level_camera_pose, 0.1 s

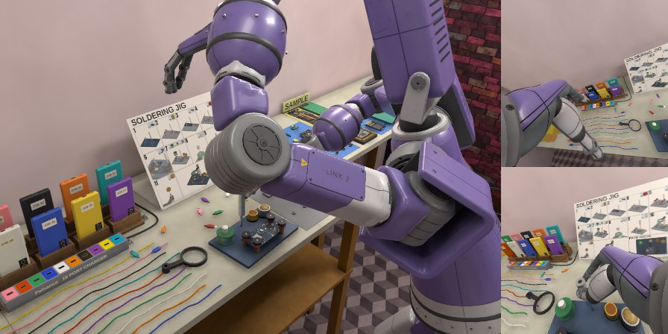R 0 747 1092, -53 68 -51, -69 1 72, 5, tips 15 33 124, 16 61 125, 7 45 63, -10 43 56. L -79 336 834, 0 100 0, 94 0 -34, 96, tips 15 12 123, 21 -106 124, 4 -106 125, -13 -107 122. Base. Camera 877, 1 52 85, 100 -3 0
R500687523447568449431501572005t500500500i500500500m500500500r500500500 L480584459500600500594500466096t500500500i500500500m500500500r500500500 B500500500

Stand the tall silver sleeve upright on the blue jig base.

R500691523447568449431501573000t502513496i501488496
